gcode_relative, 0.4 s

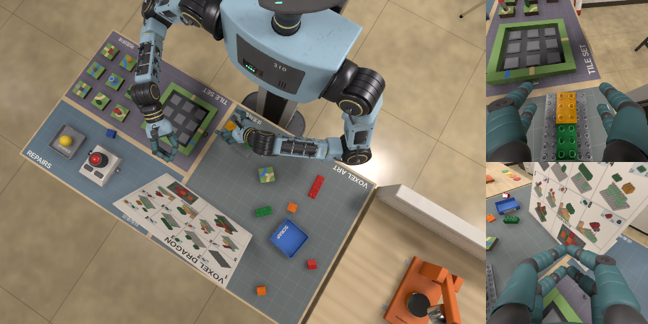R 453 -173 166, 55 59 -59, 73 -68 0, 0, tips 19 -7 130, 19 6 131, -19 6 131, -19 -7 130. L 229 -69 81, -13 -70 -70, -98 18 0, 95, tips 19 55 132, 19 -57 132, -19 -56 132, -19 57 132. Base. Camera 457 138 1115, -12 -9 -99, -53 85 -1

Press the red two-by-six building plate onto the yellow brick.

T1 G91 G1 X0.0 Y0.0 Z0.0 A0.0 B0.0 C0.0 S0.4
T2 G91 G1 X7.1 Y65.6 Z20.8 A6.6 B-1.4 C-12.5 S66.3
T2 M100 (thumb) 0.0 -15.9 -12.0
T2 M100 (index) 0.0 13.2 -6.4
T2 M100 (middle) 0.0 13.3 -7.3
T2 M100 (ring) 0.0 -13.3 -6.4
